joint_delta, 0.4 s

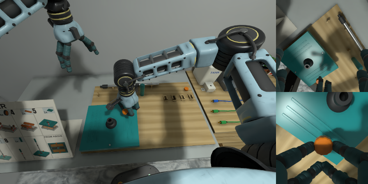R joints 99 27 -106 112 -88 76 -125, 392 -49 151, 1 0 -100, 88 48 1, 21, tips 18 -16 129, 19 21 131, -19 5 130, -19 -5 130. L joints 106 17 -88 62 -80 103 -4, 558 99 340, 0 0 -100, 64 -77 0, 112, tips 19 66 131, 19 -66 131, -19 -66 131, -19 66 131. Torso joints 726. Base. Camera 127 -20 618, 59 -16 -79, -26 -97 0

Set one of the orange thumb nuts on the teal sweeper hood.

R471323509498479483410485t500517492i500469485m500471480r500528481 L500500500501500499500500 B500500500
